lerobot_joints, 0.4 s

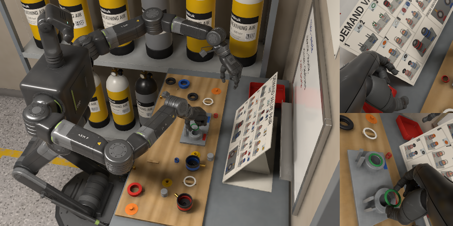R joints 83 15 -83 82 67 -58 21, 545 67 909, 0 0 -100, 67 74 -1, 20, tips 15 21 124, 15 69 125, 6 44 72, -10 40 64, -22 39 58. L joints 104 40 -105 58 115 -53 -23, 663 282 985, 0 0 -100, -82 57 0, 32, tips 15 -14 124, 15 -79 125, 6 -43 74, -9 -40 66, -21 -39 60. Torso joints 268. Base. Camera 735 -979 2049, -19 68 -70, 97 23 -5
{"right_j1.pos": 83.3, "right_j2.pos": 15.2, "right_j3.pos": -82.7, "right_j4.pos": 82.3, "right_j5.pos": 67.0, "right_j6.pos": -58.4, "right_j7.pos": 21.5, "right_grip.pos": 21, "right_thumb_x.pos": 14.9, "right_thumb_y.pos": 20.9, "right_thumb_z.pos": 123.9, "right_index_x.pos": 15.1, "right_index_y.pos": 68.8, "right_index_z.pos": 125.0, "right_middle_x.pos": 6.3, "right_middle_y.pos": 43.6, "right_middle_z.pos": 72.1, "right_ring_x.pos": -9.6, "right_ring_y.pos": 40.3, "right_ring_z.pos": 63.9, "right_little_x.pos": -21.7, "right_little_y.pos": 39.2, "right_little_z.pos": 57.8, "left_j1.pos": 104.4, "left_j2.pos": 40.0, "left_j3.pos": -105.2, "left_j4.pos": 57.9, "left_j5.pos": 114.6, "left_j6.pos": -52.8, "left_j7.pos": -22.9, "left_grip.pos": 33, "left_thumb_x.pos": 15.0, "left_thumb_y.pos": -14.1, "left_thumb_z.pos": 124.0, "left_index_x.pos": 15.0, "left_index_y.pos": -78.7, "left_index_z.pos": 125.0, "left_middle_x.pos": 6.3, "left_middle_y.pos": -43.4, "left_middle_z.pos": 74.0, "left_ring_x.pos": -9.5, "left_ring_y.pos": -40.0, "left_ring_z.pos": 66.2, "left_little_x.pos": -21.3, "left_little_y.pos": -38.9, "left_little_z.pos": 59.5, "t1.pos": 268.2, "forward.pos": 0.0, "left.pos": 0.0, "turn_left.pos": 0.0}

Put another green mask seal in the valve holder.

{"right_j1.pos": 83.1, "right_j2.pos": 14.9, "right_j3.pos": -82.8, "right_j4.pos": 81.8, "right_j5.pos": 66.8, "right_j6.pos": -58.2, "right_j7.pos": 21.3, "right_grip.pos": 20, "right_thumb_x.pos": 14.9, "right_thumb_y.pos": 21.5, "right_thumb_z.pos": 123.6, "right_index_x.pos": 15.0, "right_index_y.pos": 67.8, "right_index_z.pos": 124.8, "right_middle_x.pos": 6.2, "right_middle_y.pos": 43.7, "right_middle_z.pos": 72.0, "right_ring_x.pos": -9.7, "right_ring_y.pos": 40.4, "right_ring_z.pos": 63.8, "right_little_x.pos": -21.5, "right_little_y.pos": 39.2, "right_little_z.pos": 57.6, "left_j1.pos": 104.5, "left_j2.pos": 40.0, "left_j3.pos": -105.3, "left_j4.pos": 58.2, "left_j5.pos": 114.5, "left_j6.pos": -52.7, "left_j7.pos": -22.7, "left_grip.pos": 33, "left_thumb_x.pos": 15.1, "left_thumb_y.pos": -14.1, "left_thumb_z.pos": 124.0, "left_index_x.pos": 15.1, "left_index_y.pos": -78.8, "left_index_z.pos": 125.0, "left_middle_x.pos": 6.3, "left_middle_y.pos": -43.4, "left_middle_z.pos": 74.2, "left_ring_x.pos": -9.5, "left_ring_y.pos": -40.1, "left_ring_z.pos": 66.3, "left_little_x.pos": -21.0, "left_little_y.pos": -38.9, "left_little_z.pos": 58.8, "t1.pos": 268.2, "forward.pos": 0.0, "left.pos": 0.0, "turn_left.pos": 0.0}
